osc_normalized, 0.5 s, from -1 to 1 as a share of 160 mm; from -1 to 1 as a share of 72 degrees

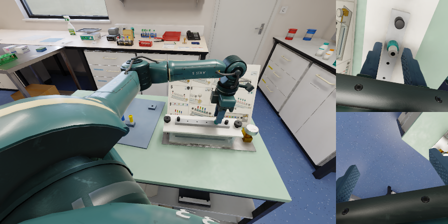R 397 -126 443, 0 0 -100, 0 100 0, 110. L 521 233 131, 0 0 -100, -75 -67 0, 32. Base. Head 47 40. Camera 87 63 512, 52 56 -64, 74 -68 0

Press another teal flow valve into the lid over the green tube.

[0.000, 0.000, 0.000, 0.000, 0.000, 0.000, -1.00, -0.113, 0.128, 0.154, 0.000, 0.000, 0.000, 0.42, 0.000, 0.000, 0.000, 0.000, 0.000]
